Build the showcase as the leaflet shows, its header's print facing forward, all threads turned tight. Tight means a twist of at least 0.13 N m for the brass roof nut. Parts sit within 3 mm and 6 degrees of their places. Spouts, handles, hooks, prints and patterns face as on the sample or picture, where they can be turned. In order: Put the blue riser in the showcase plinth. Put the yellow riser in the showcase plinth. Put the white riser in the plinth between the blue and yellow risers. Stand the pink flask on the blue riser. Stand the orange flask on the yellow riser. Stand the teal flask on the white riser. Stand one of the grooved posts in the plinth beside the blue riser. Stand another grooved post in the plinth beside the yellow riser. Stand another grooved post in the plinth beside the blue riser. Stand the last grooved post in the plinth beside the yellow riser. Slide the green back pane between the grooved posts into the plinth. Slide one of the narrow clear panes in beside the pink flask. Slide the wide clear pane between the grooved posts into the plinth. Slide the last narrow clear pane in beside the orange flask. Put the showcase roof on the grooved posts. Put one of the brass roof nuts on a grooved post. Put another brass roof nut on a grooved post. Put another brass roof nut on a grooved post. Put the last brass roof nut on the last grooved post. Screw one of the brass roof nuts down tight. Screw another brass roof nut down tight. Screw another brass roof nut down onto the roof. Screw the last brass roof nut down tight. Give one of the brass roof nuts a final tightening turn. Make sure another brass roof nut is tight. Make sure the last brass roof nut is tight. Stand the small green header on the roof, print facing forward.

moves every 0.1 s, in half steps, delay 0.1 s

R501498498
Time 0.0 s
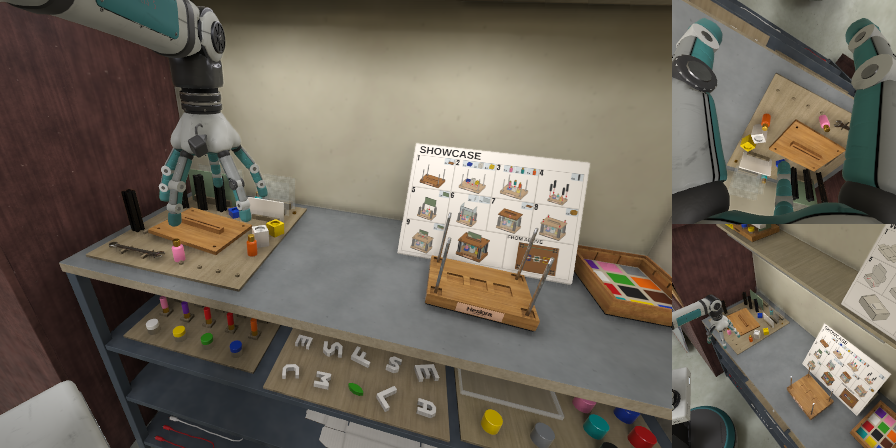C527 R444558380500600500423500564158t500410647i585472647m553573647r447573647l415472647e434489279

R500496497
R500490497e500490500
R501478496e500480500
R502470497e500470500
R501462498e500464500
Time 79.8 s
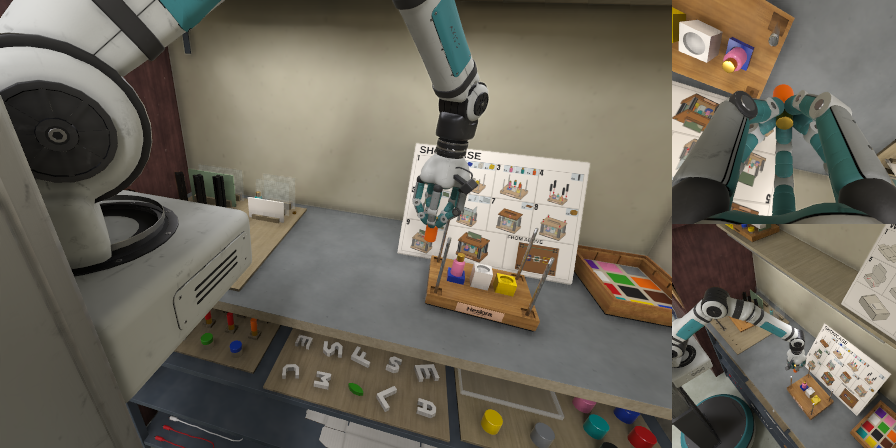C527 R560576406499600501432498574012t500487646i514496647m508512647r492511646l487495647e493455355

R619510465501502498500
R617526461501502498500
R607538461
R592548465501502498500
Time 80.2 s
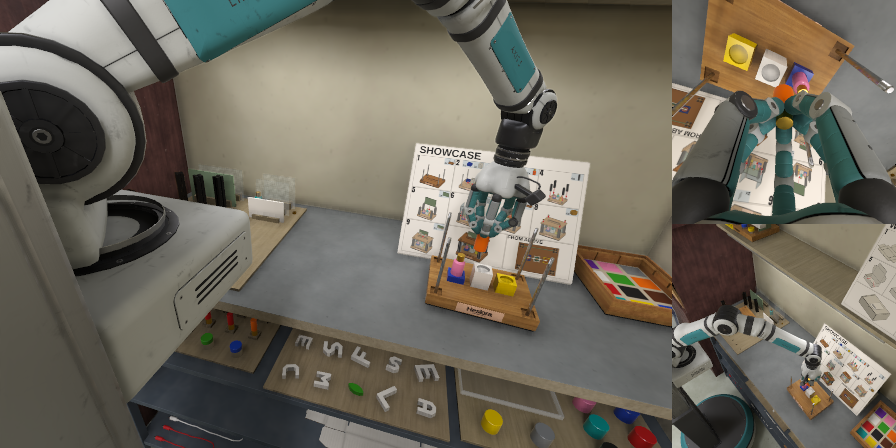C527 R583577400498600502433498575012t500487646i514496647m508512647r492511646l487495647e507471353

R564548477
R528540488
R504524498
R497508500
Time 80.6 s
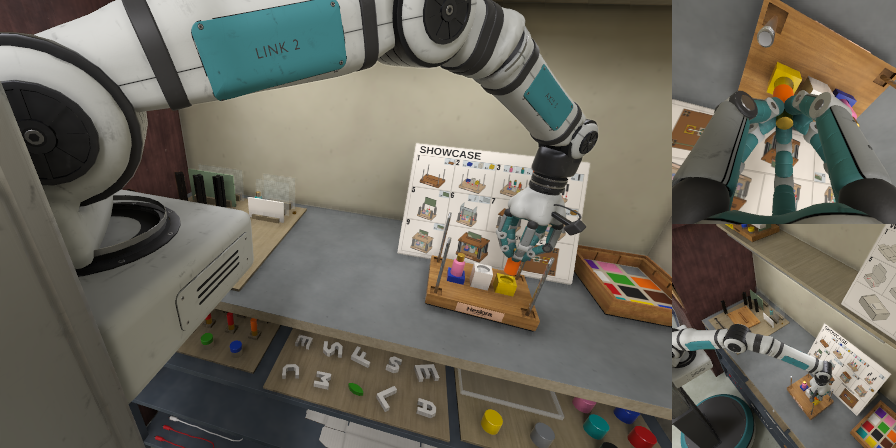C527 R601588393498600502434497575012t500487646i514496647m508512647r492511646l487495647e516488351

hold
Ri481505488l519506488
hold
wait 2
R493496500
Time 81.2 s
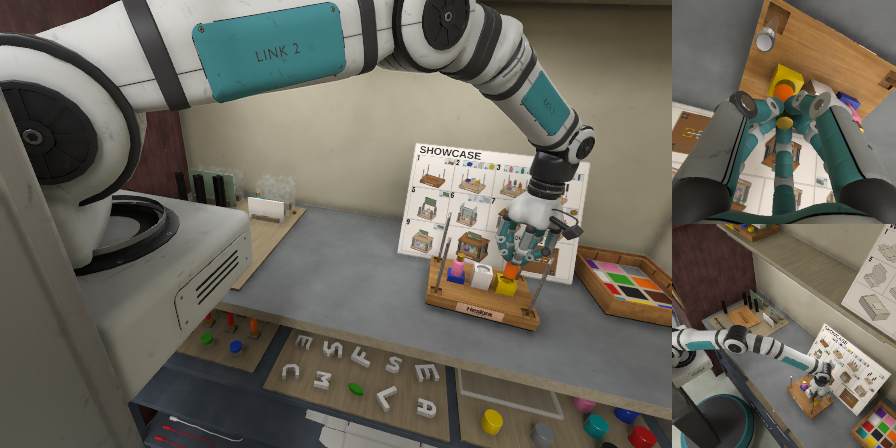C527 R601590393499600502434498575012t500487646i514495647m508511647r492511646l487495647e516489351

hold
hold
hold
R497504498
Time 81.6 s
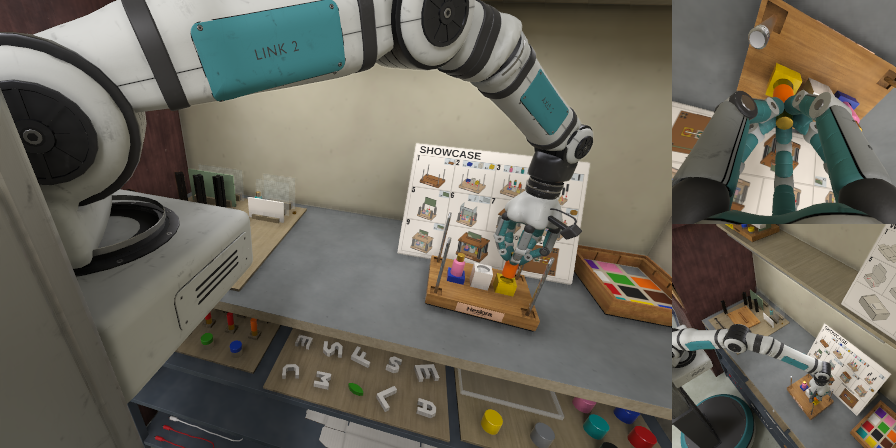C527 R601590394499600502434498575012t500487646i514495647m508511647r492511646l487495647e516488352

R497510498
R497510498
R500506497500500503500
R497506498
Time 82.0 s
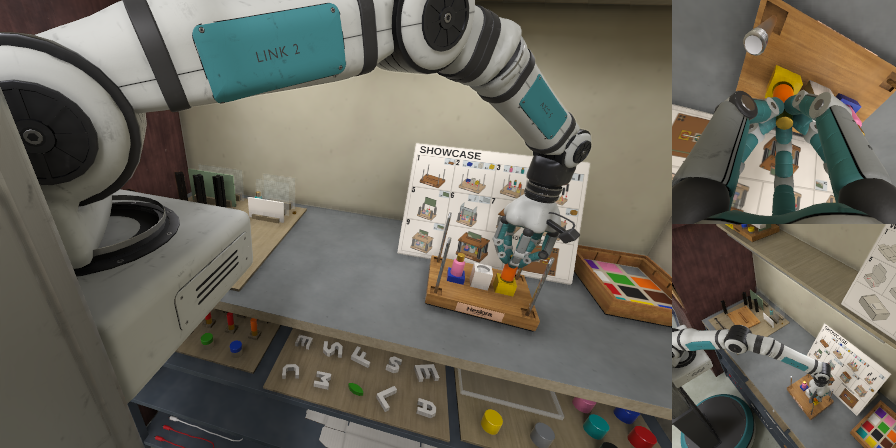C527 R601592394498600502434497575012t500487646i514495647m508511647r492511646l487495647e516489352

R497508498500502500500
R498504499
R498504499
hold
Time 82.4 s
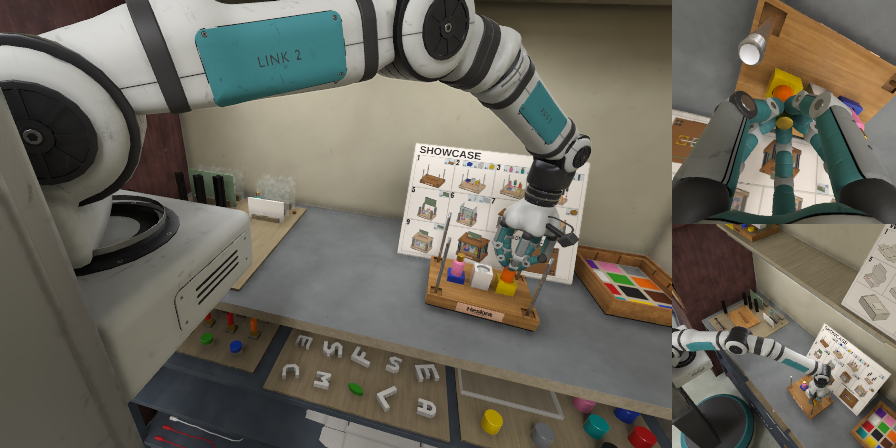C527 R601594393498600502435497576012t500487646i514495647m508511647r492511646l487495647e517491352

hold
Rt500508496i486505491m492488492r508490493l515505491
Rt500503498i495502497m497496497r503497498l505502497
Rt500499500i501500500m500501500r500501500l499500500
hold
Rt500499500i501499500m501500500r500501500
Rt500499500i501499500m501500500r499501500l499499500
Rt500497500i503499500m502502500r498502500l497499500
Rt500495500i504498500m503504500r497504500l494498500
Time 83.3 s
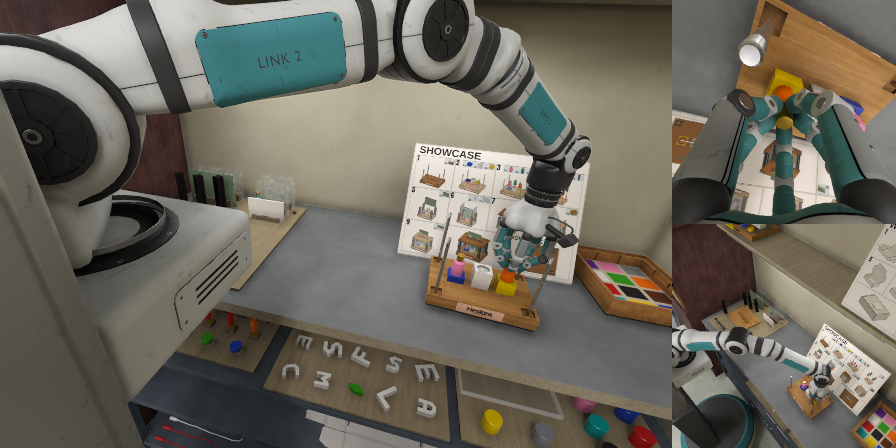C527 R601594393498600502435497576016t500484646i516495647m510513647r490513647l485495647e517492352

Ri504499500r498503500l496499500
Rm501502500
Ri501500500
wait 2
R497484498
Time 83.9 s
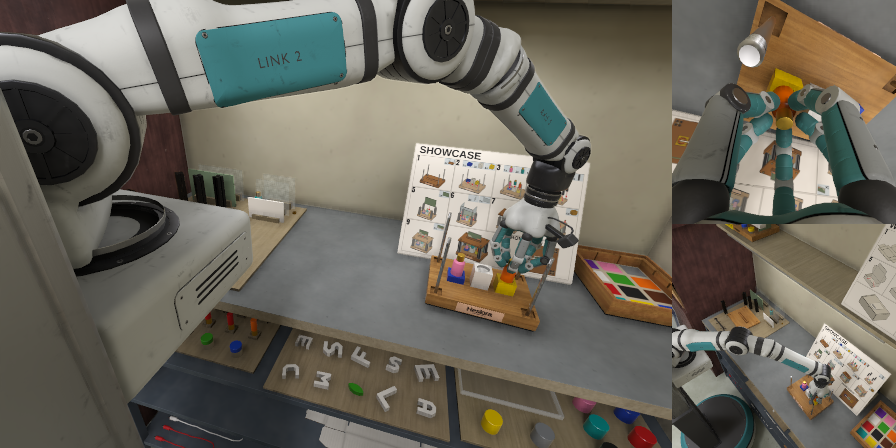C527 R601595393498600502435497576024t500479646i520494647m512516647r488516647l481493647e517492352

R493468500
R475446507500502500500
R454434516500504500500
R427434526498508499500
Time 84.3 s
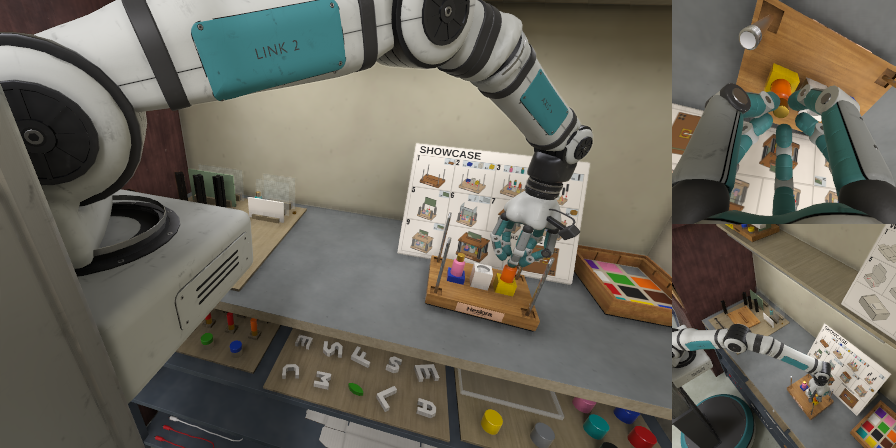C527 R599589394498600502435497576025t500479646i520494647m512516647r488516647l481493647e515486352

R404444535498512499500
R392452541498514499500
R393460544498516499500
R393468549498514499500
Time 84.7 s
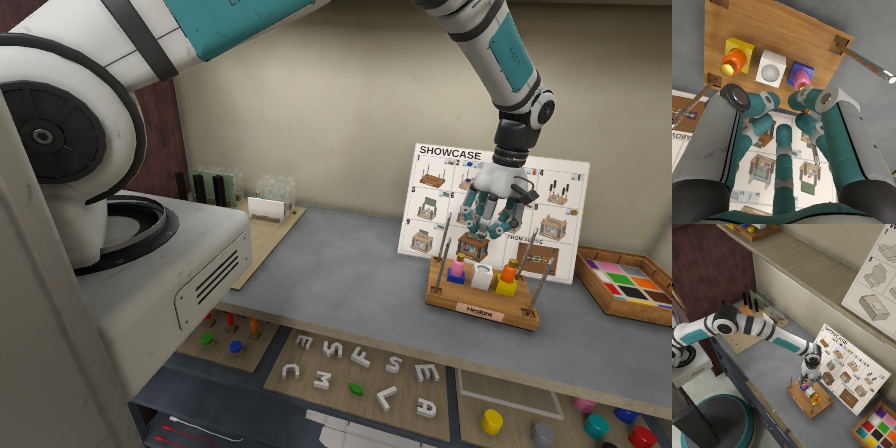C527 R580576401499600501442498581025t500479646i520494647m512516647r488516647l481493647e503466354

R396476556499514502500
R406486558499514502500
R422496555500512500500
R445498539500506500500
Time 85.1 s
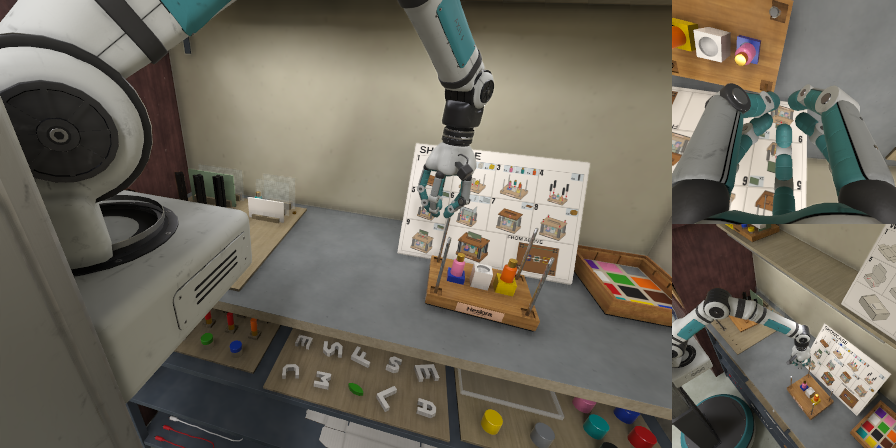C527 R558571413500600500451500587025t500479646i520494647m512516647r488516647l481493647e491456357

R466498523500504500500
R484498508
hold
hold
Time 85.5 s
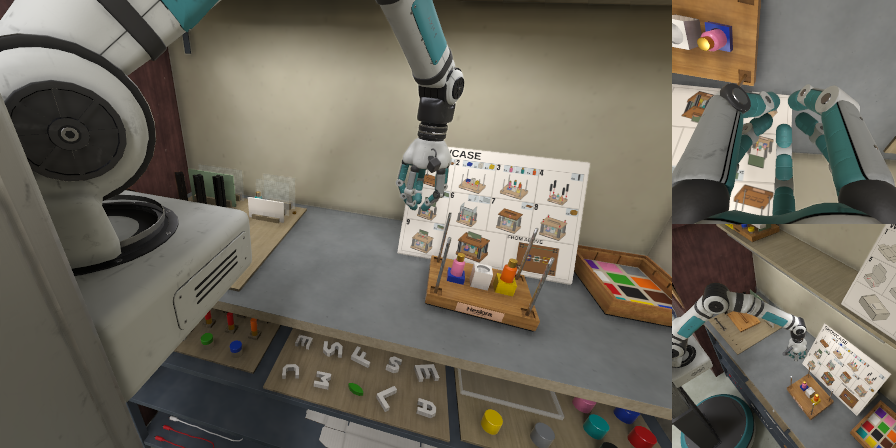C527 R550572419501600500455500589025t500479646i520494647m512516647r488516647l481493647e487454360

hold
hold
hold
R501498498
hold
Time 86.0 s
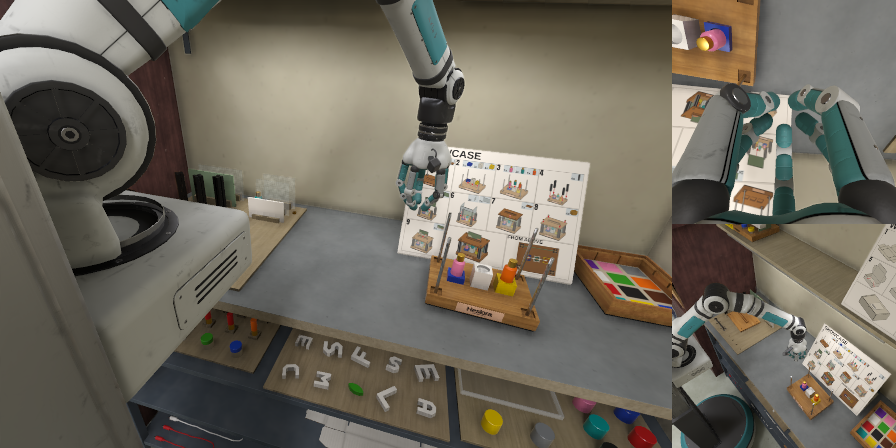C527 R550572419500600500454500589025t500479646i520494647m512516647r488516647l481493647e487454360

R500498497
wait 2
B500501500
B500510500
B501524499
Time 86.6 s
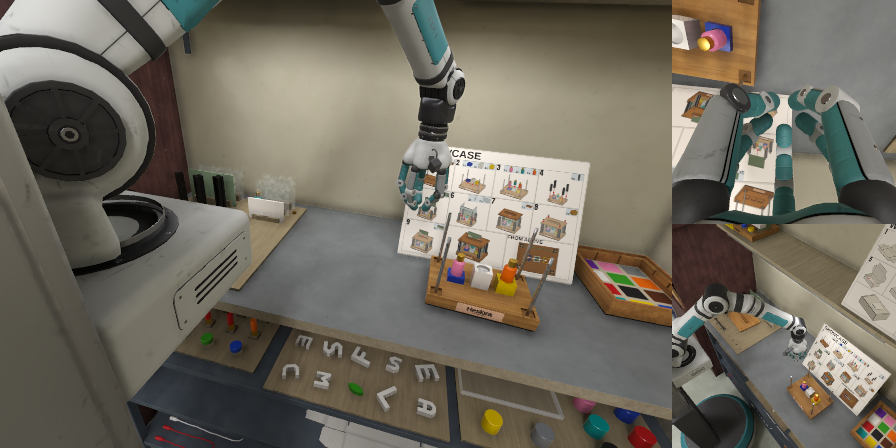C527 R550572419500600500454500589025t500479646i520494647m512516647r488516647l481493647e487454360

R493496500500500500500 B503539499
B503547499
B503547499
B502538499
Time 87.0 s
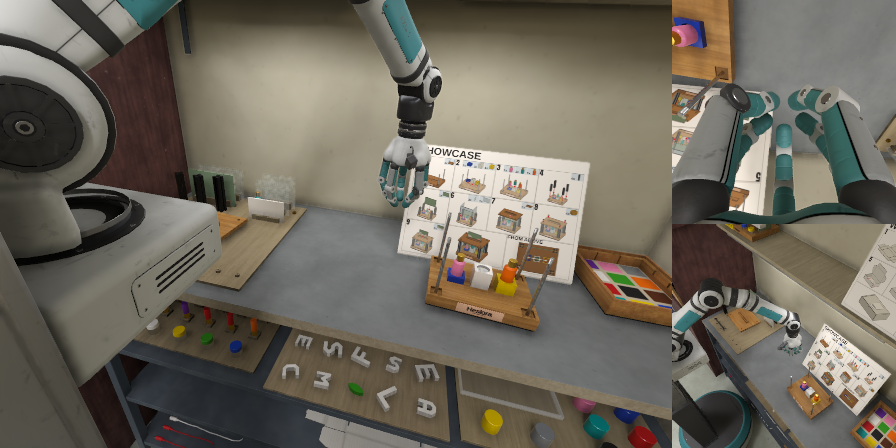C527 R536571424500600500455500589025t500479646i520494647m512516647r488516647l481493647e473454364

B502523500
hold
hold
hold
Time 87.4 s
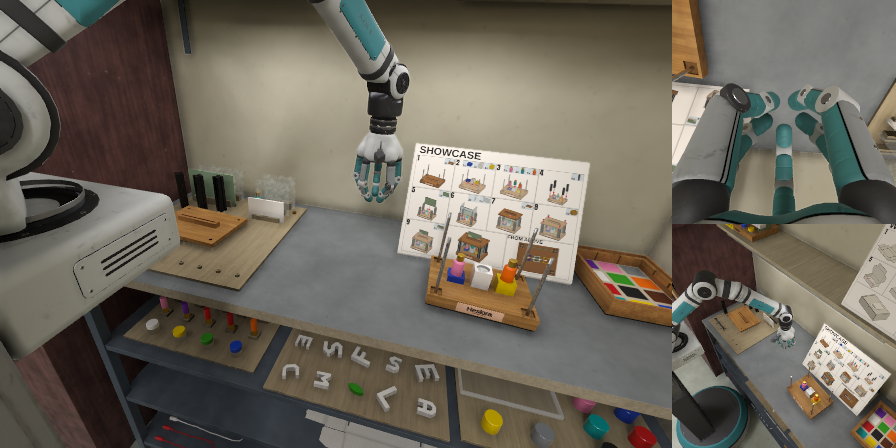C527 R524571428501600500455500589025t500479646i520494647m512516647r488516647l481493647e463454368

hold
R492496501
hold
hold
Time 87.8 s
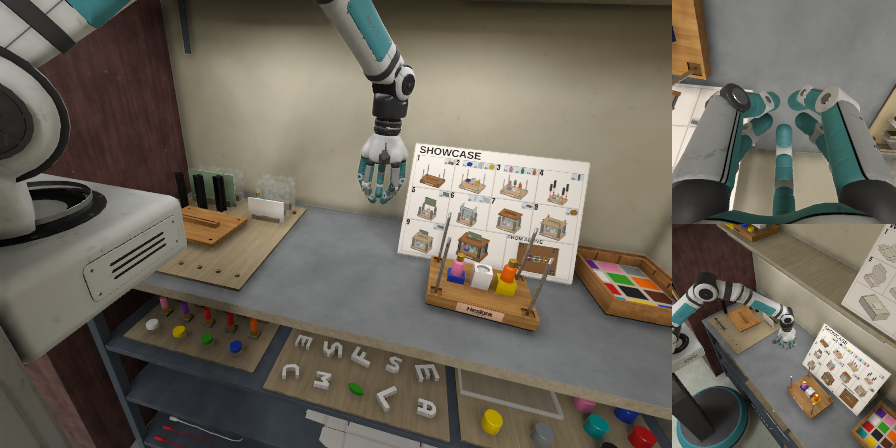C527 R526572427500600500455500589025t500479646i520494647m512516647r488516647l481493647e463454368

hold
R488500506
R474500519500502500500
R452500537500506500500
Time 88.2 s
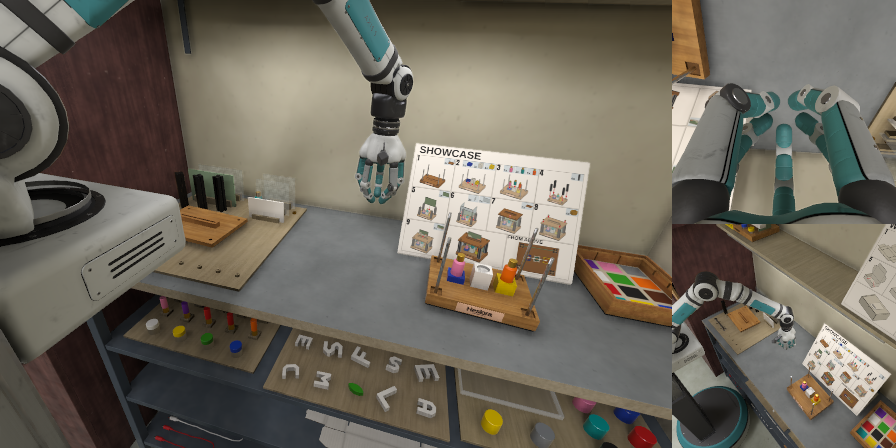C527 R525572428500600500455500589025t500479646i520494647m512516647r488516647l481493647e463454368

R432502554500508500500
R418504567500508500500
R410506574500510500500
R407508578500510500500
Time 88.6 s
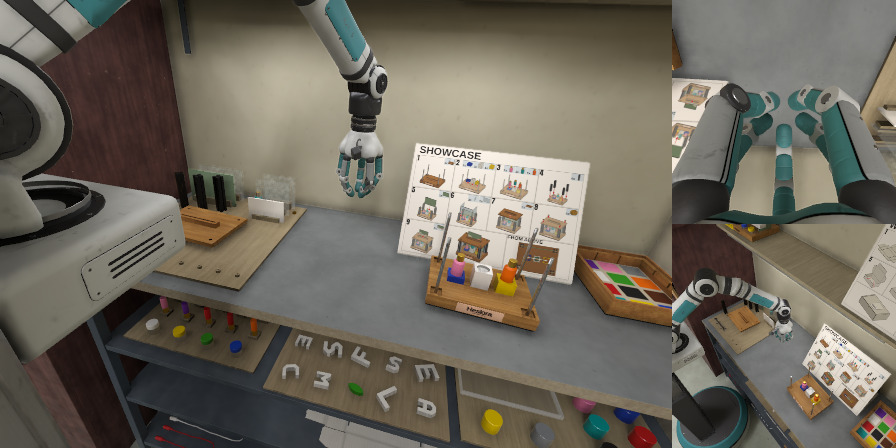C527 R512573439500600500459500591025t500479646i520494647m512516647r488516647l481493647e457454373

R407510578502510501500
R407510578502510501500
R410508578500510500500
R410506578501510498500
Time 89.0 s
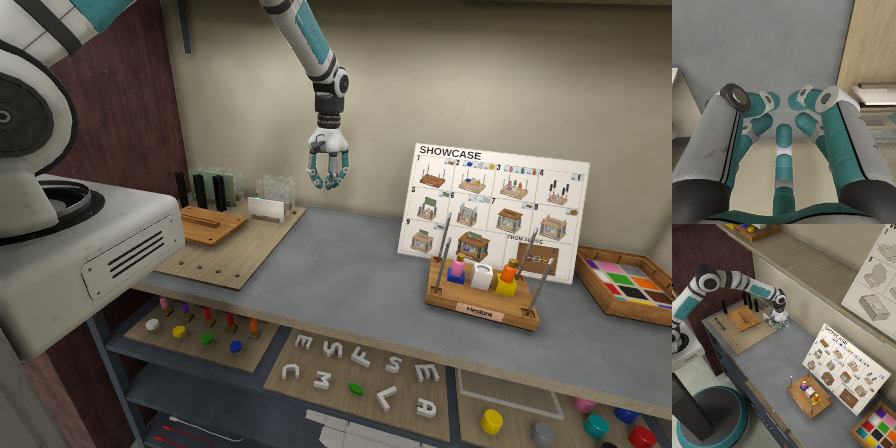C527 R491575456500600500467500594025t500479646i520494647m512516647r488516647l481493647e449457382

R408506577502510501500
R408502577502510501500
R408502577502510501500
R408502577502510501500
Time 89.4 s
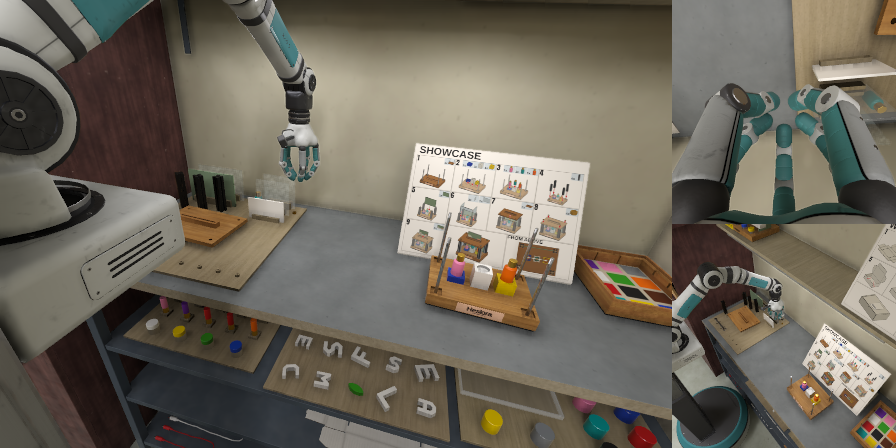C527 R471577474500600500474501597025t500479646i520494647m512516647r488516647l481493647e440463391

R408502577502510501500
R408502577502512501500
R409502575500510500500
R417506568500508500500
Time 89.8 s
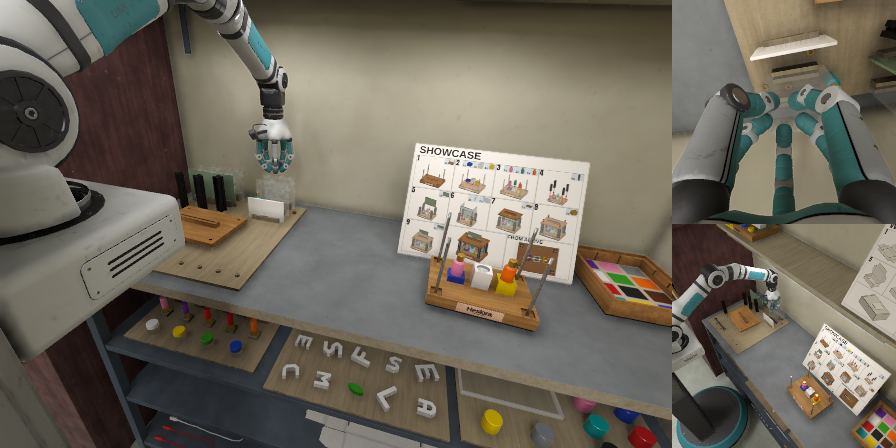C527 R451577491500600500482500598025t500479646i520494647m512516647r488516647l481493647e431472400

R431510559503508500500
R457514536
R482518514502502501500
R497512500
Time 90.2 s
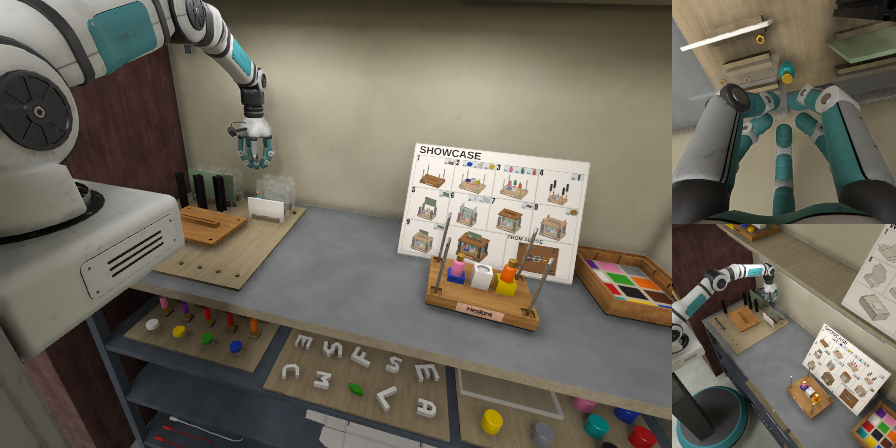C527 R435580504501600500488500599025t500479646i520494647m512516647r488516647l481493647e424486407

hold
hold
hold
hold
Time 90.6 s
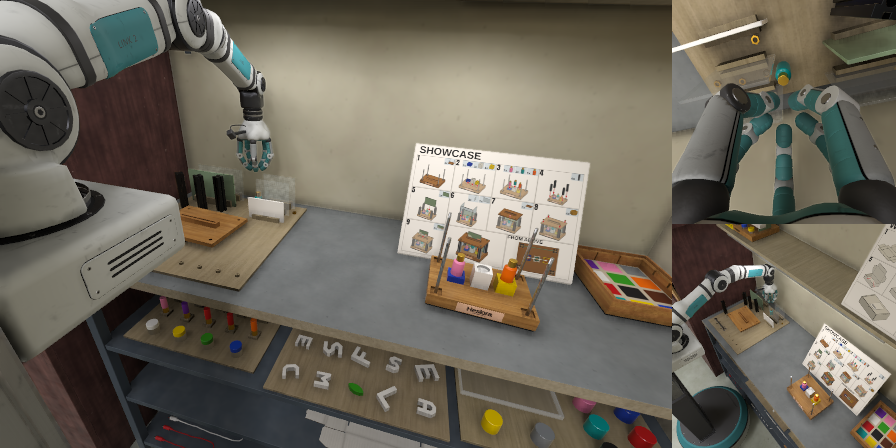C527 R435582504500600500488500599025t500479646i520494647m512516647r488516647l481493647e424487407

R502498497
R505498496
hold
hold
hold
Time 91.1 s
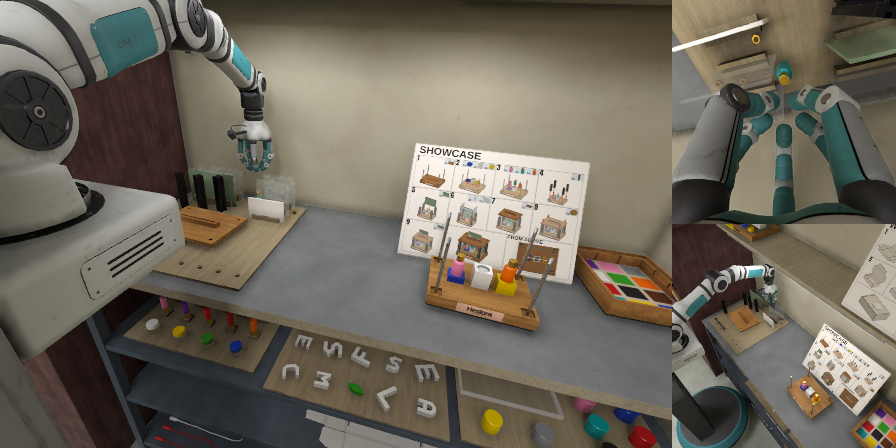C527 R435582504500600500488500599025t500479646i520494647m512516647r488516647l481493647e424487407

Rt500495499i503499500m502503500r498503500l497499500
hold
Rt500495499i503499500l497499500
Rt500494500r498503500
Rt500493501r498503500
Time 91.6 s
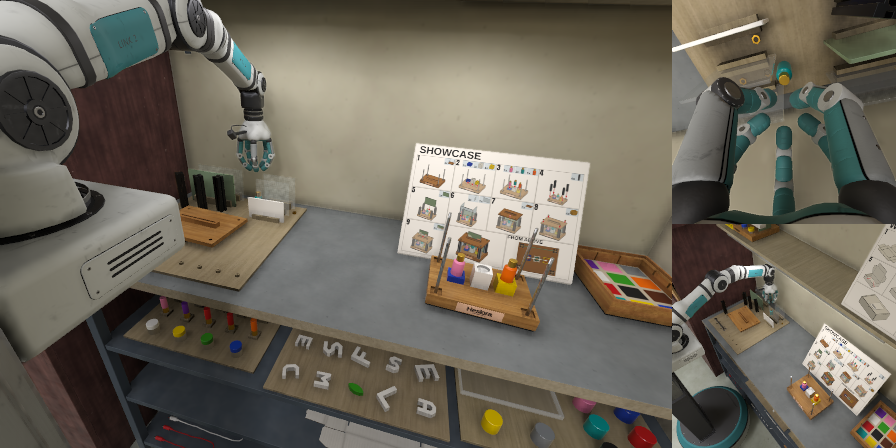C527 R435582504500600500488500599032t500474645i522493647m514519647r486519647l478493647e424487407

Rt500492501l499500500
Rt500492501r498503500
Rt500492501
Rt500492501r498503500
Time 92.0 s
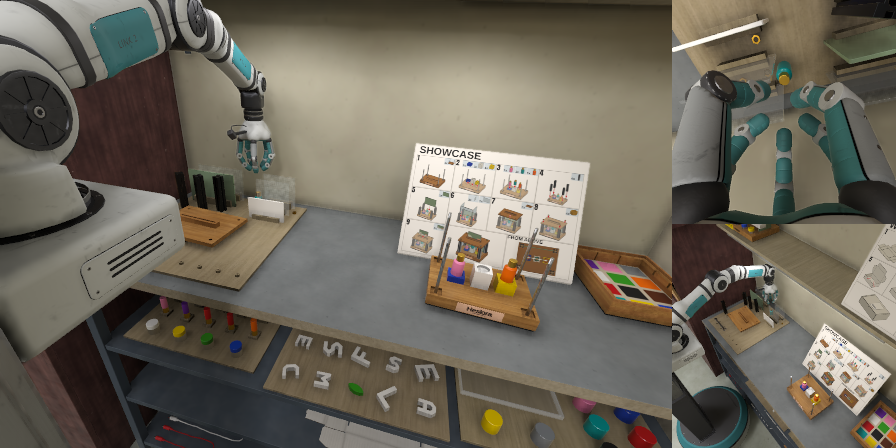C527 R435582504500600500488500599042t500464647i523493647m514519647r484522647l477492647e424487407

Rt500492500r497503500
Rt500492500r497503500
Rt500492500r497504501
Rt500491500r497504501
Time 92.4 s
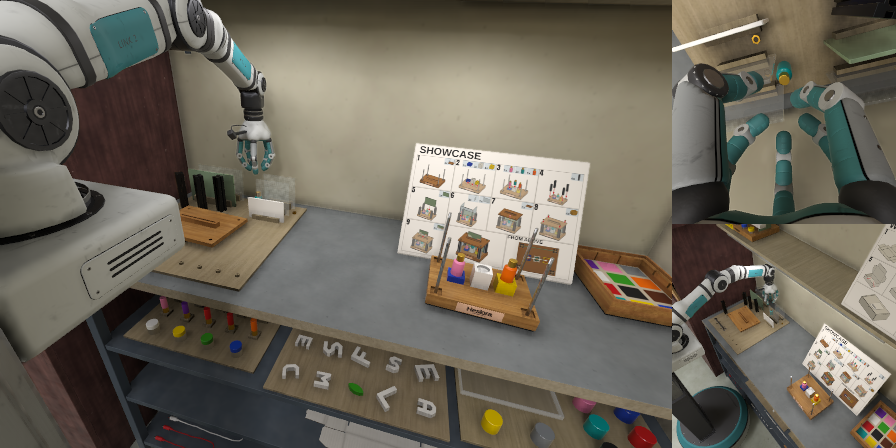C527 R435582504500600500488500599051t500455647i523493647m514519647r481525647l477492647e424487407

Rr497504501
Rr497504500
Rr497504500
Rr497504500
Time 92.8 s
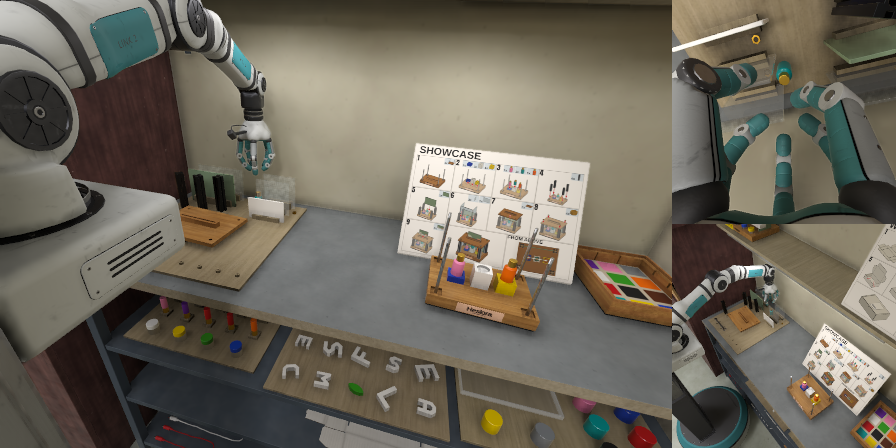C527 R435582504500600500488500599060t500447647i523493647m514519647r478530647l477492647e424487407

Rr497504500
Rr497504500
Rr497505500
Rr497505500
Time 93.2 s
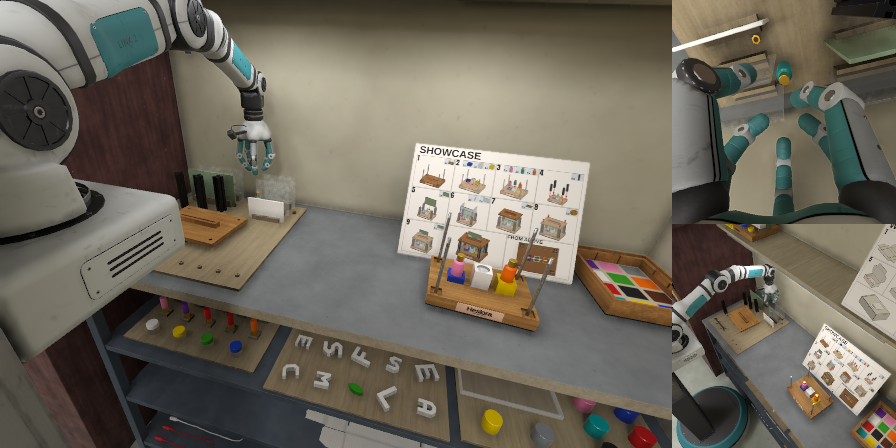C527 R435582504500600500488500599063t500447647i523493647m514519647r475534647l477492647e424487407

Rr497505500
Rr497505500
Rr497504500
Rr497504500
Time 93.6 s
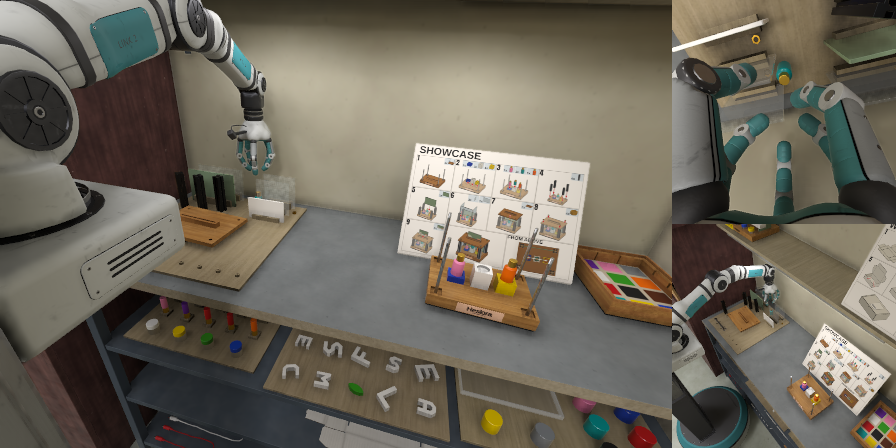C527 R435582504500600500488500599068t500447647i523493647m514519647r471540648l477492647e424487407

Rr497504500
Rr497504500
Rr497504500
Rr497504499
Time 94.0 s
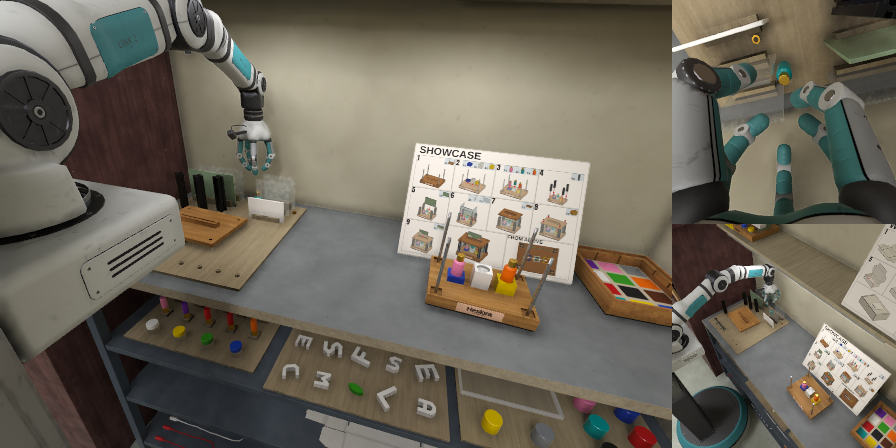C527 R435582504500600500488500599071t500447647i523493647m514519647r468544648l477492647e424487407

hold
R501510496
R501528496
R500558497
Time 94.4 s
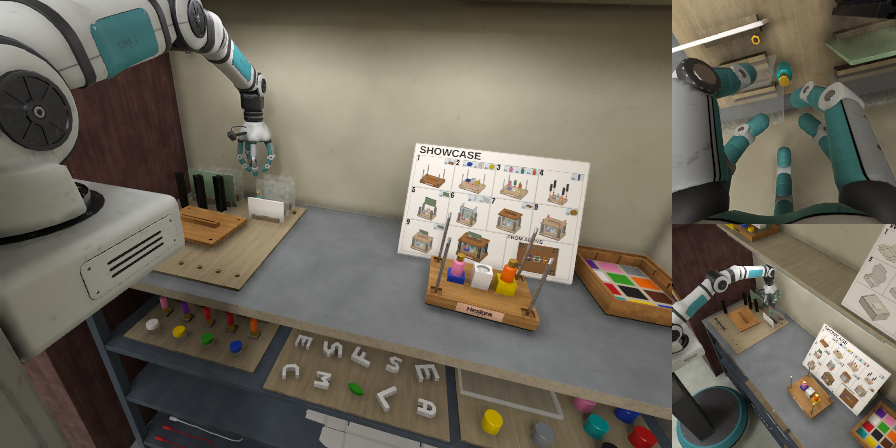C527 R435584504500600500488500599075t500447647i523493647m514519647r465548647l477492647e424488407

R500578497
R501582496
R501570496
R501550496
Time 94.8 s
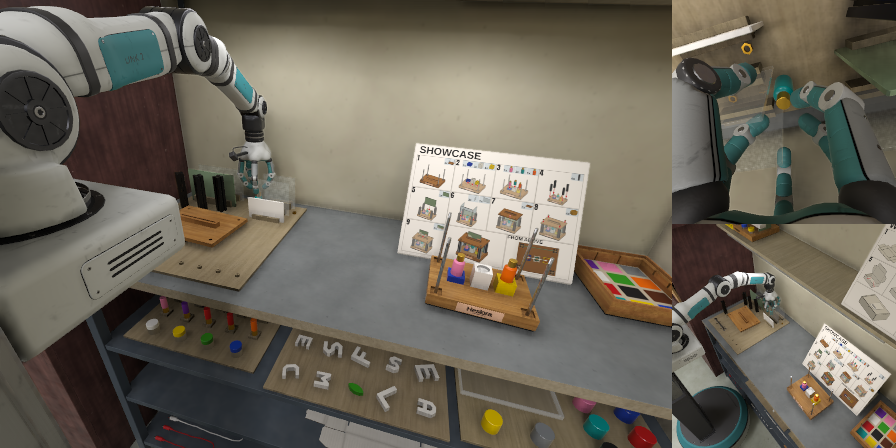C527 R435598504500600500488500599075t500447647i523493647m514519647r465548647l477492647e425497410

R501530498
R501512498
R501504496
hold
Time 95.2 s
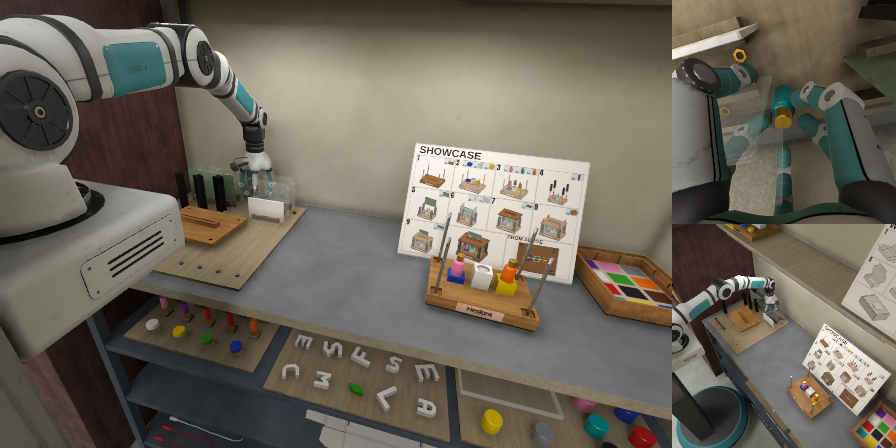C527 R435606504500600500488500599075t500447647i523493647m514519647r465548647l477492647e425502411

hold
Ri494502500m496495500l506502500
hold
hold
Ri494502500m497495500l506502500
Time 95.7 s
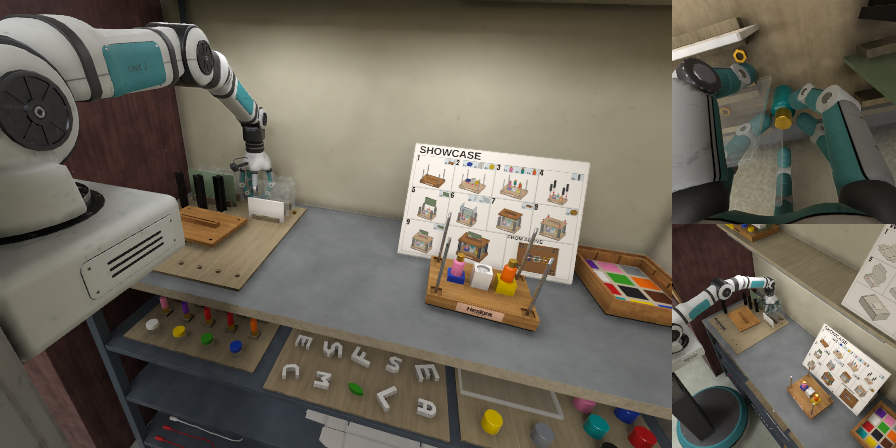C527 R435606504500600500488500599072t500447647i519494647m512516647r465548647l480494647e425502411

Ri494502500m497495500l506502500
Ri494502500m497495500l506502500
Ri494502500m496495500l506502500
hold
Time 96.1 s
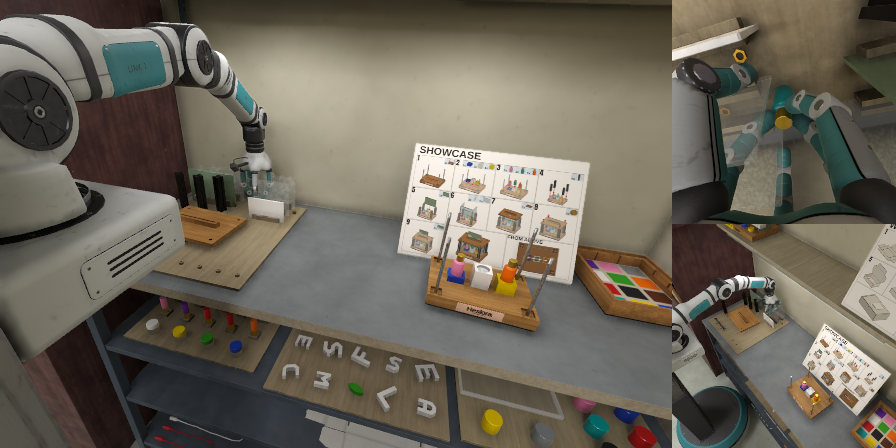C527 R435606504500600500488500599069t500447647i514495648m509512648r465548647l485495648e425502411

Ri494502499
R502500497i494502499m495494498l506502499
Ri493503498l507503498
Rl508503497
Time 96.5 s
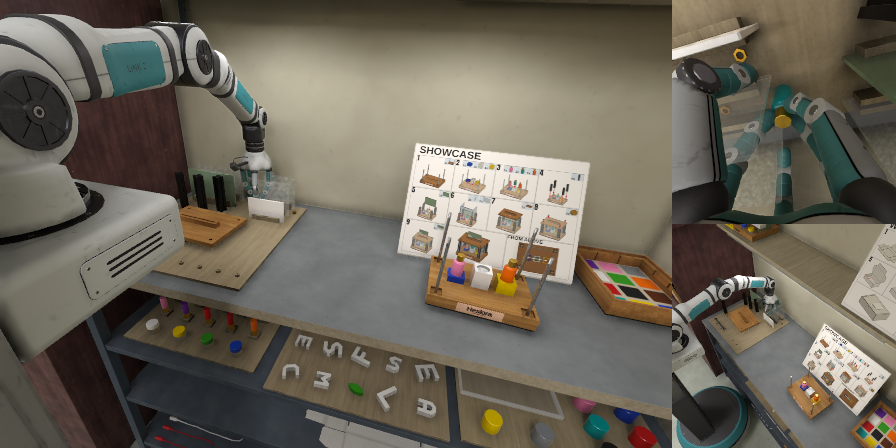C527 R435606504500600500488500599068t500447647i513496650m508511650r465548647l485495650e425502411

Rm496494497
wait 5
R501488496
R501466496
R502432497
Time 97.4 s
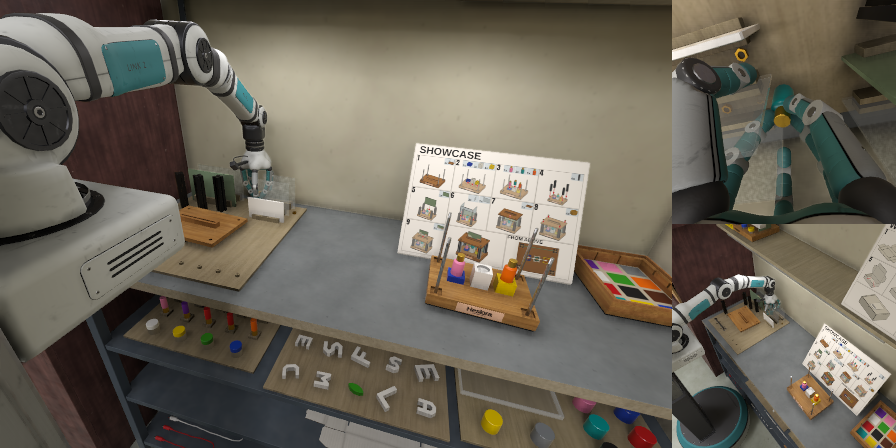C527 R435604504500600500488500599068t500447647i512496650m507511650r465548647l485495651e425501410

R502402497
R506382492
R516376482
R541392460
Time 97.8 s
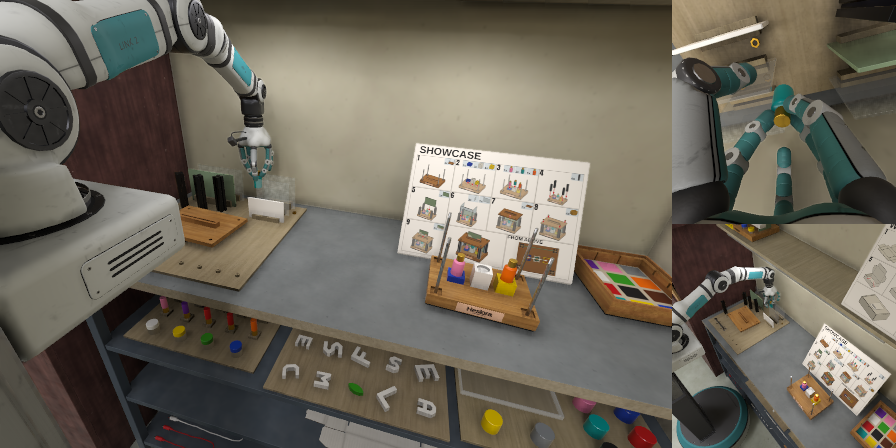C527 R436583503500600501488500599068t500447647i512496650m507511650r465548647l485495651e425488407

R566416439
R585450423499498502500
R592476416
R598488415
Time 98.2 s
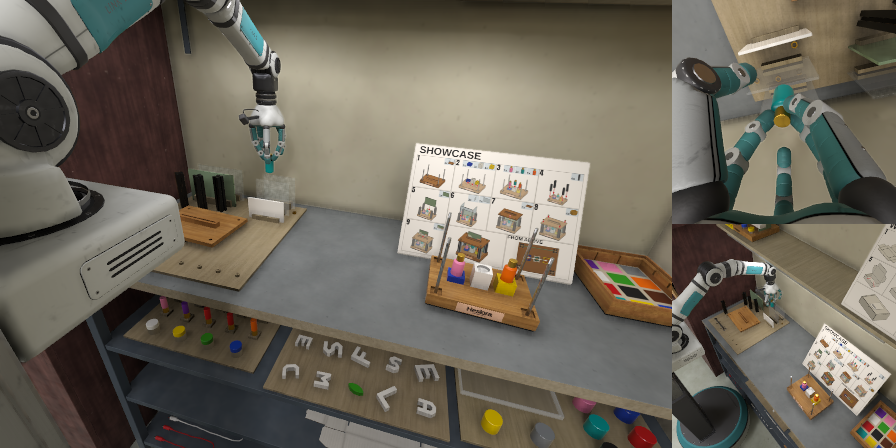C527 R450568490500600500487500599068t500447647i512496650m507511650r465548647l485495651e430469398

R601488417500498500500
R603486419
R603484419498498499500
R603484421498498499500
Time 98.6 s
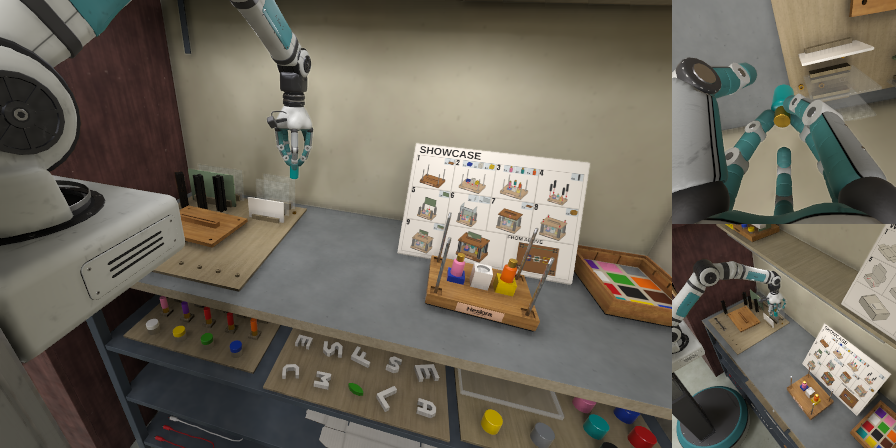C527 R469566475499600501486499599068t500447647i512496650m507511650r465548647l485495651e439458388

R605484422
R604482424500498500500
R604480424
R604480424498498499500
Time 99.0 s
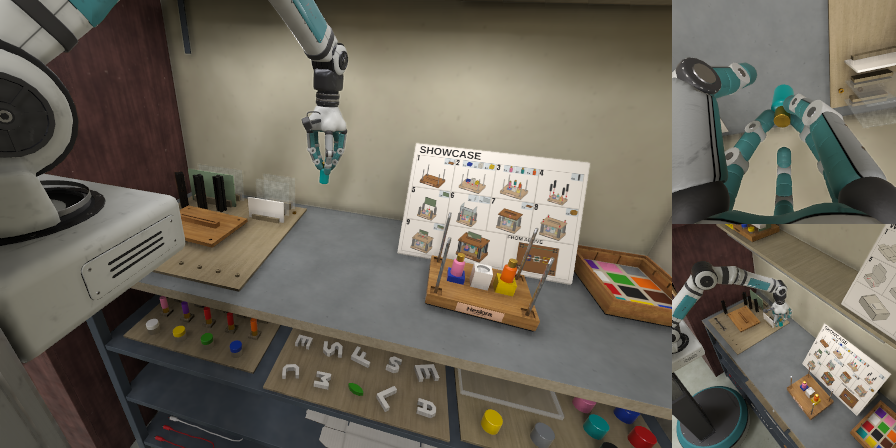C527 R495562456499600501484499599068t500447647i512496650m507511650r465548647l485495651e447453379

R602482426
R596482431
R586484439500498500500
R561488455
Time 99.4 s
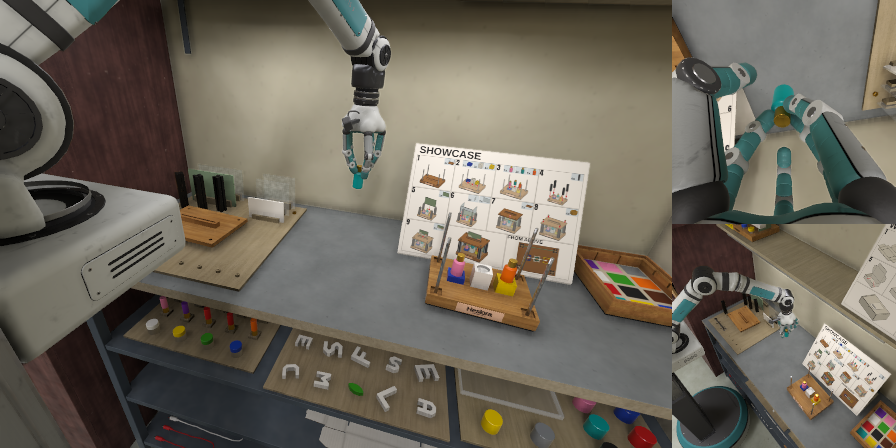C527 R517559441499600500484500599068t500447647i512496650m507511650r465548647l485495651e456452372

R535492471
R515494486
R503498495500500497500
hold
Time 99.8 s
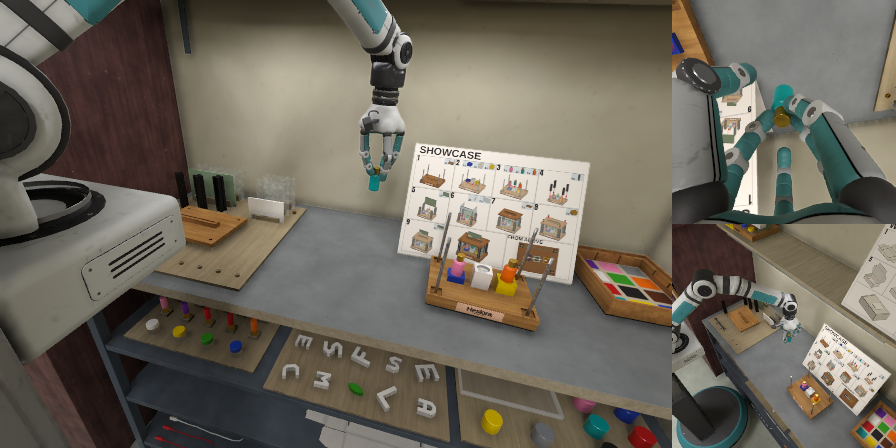C527 R524557436499600500483500599068t500447647i512496650m507511650r465548647l485495651e460453369

hold
hold
hold
R496496499
hold
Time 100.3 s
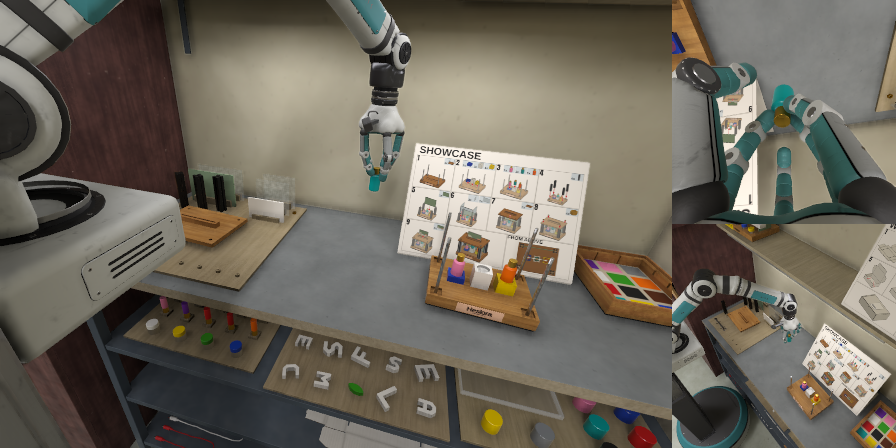C527 R525558436500600500483500599068t500447647i512496650m507511650r465548647l485495651e460453369

R496498499
hold
hold
hold
B499496500
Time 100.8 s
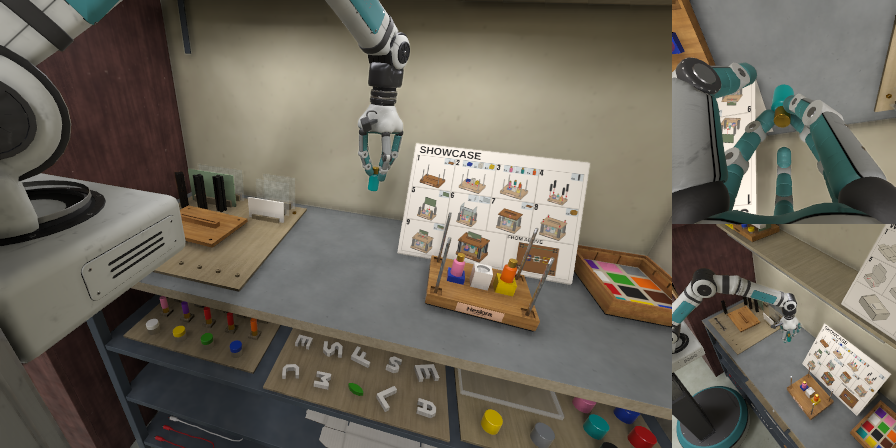C527 R524558436500600500483500599068t500447647i512496650m507511650r465548647l485495651e459452369

B498487501
B496479502
B496479502
B497488501
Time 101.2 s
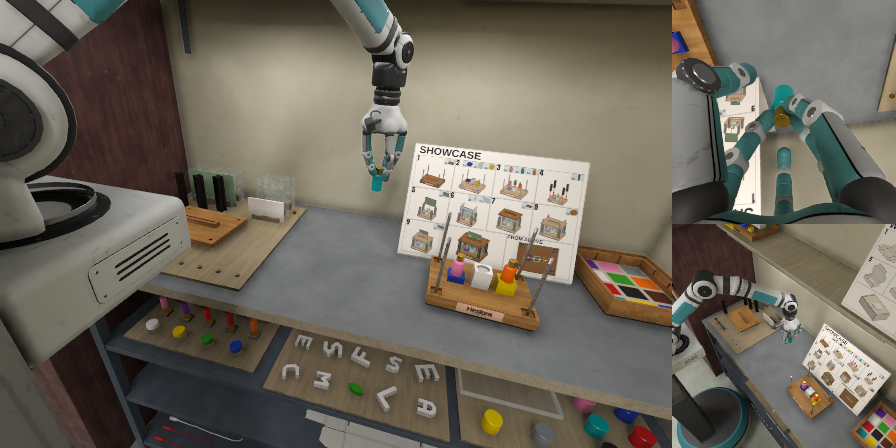C527 R526557435501600500483500598068t500447647i512496650m507511650r465548647l485495651e464452367

hold
hold
hold
hold
